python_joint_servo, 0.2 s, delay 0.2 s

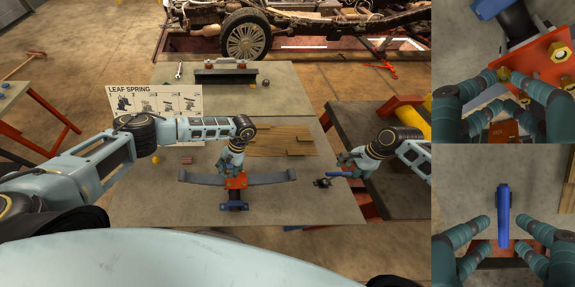R joints 48 62 -63 75 74 -74 -2, 484 -446 173, 0 -1 -100, 98 21 0, 28, tips 18 -22 131, 19 22 131, -19 22 131, -19 -23 131. L joints 62 10 -90 74 -101 93 -44, 379 20 163, -33 13 -93, -35 -94 -1, 11, tips 19 14 130, 19 -13 130, -19 -6 128, -19 7 128. Torso joints 892. Base. Head 12 57. Camera 123 12 774, 53 11 -84, 20 -98 0
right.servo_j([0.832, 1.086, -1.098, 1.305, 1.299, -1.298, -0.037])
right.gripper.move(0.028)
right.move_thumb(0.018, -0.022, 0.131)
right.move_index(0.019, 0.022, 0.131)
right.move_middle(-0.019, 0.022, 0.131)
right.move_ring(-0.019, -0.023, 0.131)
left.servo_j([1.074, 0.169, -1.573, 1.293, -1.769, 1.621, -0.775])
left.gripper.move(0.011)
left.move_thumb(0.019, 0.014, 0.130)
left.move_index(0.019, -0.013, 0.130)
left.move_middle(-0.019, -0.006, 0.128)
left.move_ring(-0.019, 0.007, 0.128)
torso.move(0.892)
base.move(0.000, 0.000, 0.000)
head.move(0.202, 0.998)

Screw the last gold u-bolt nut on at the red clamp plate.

right.servo_j([0.832, 1.087, -1.098, 1.307, 1.298, -1.299, -0.035])
right.move_ring(-0.019, -0.022, 0.131)
left.servo_j([1.192, 0.079, -1.798, 1.384, -1.919, 1.637, -1.550])
left.gripper.move(0.000)
left.move_thumb(0.018, 0.007, 0.128)
left.move_index(0.019, -0.001, 0.126)
left.move_middle(-0.019, -0.001, 0.126)
left.move_ring(-0.019, 0.002, 0.127)
head.move(0.199, 0.998)
